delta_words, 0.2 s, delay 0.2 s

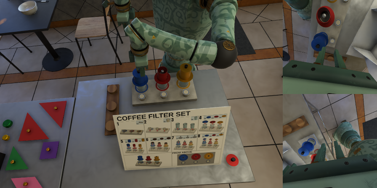R -119 572 714, 0 100 0, 11 0 99, 28. L -51 604 486, -2 100 1, 9 1 -100, 28. Base. Camera 838, -8 85 52, 100 9 0

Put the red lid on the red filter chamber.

R right 0 tipaway 0 L right 51 up 37 near 85 ccw 4 tipleft 2 open 2 B500500500
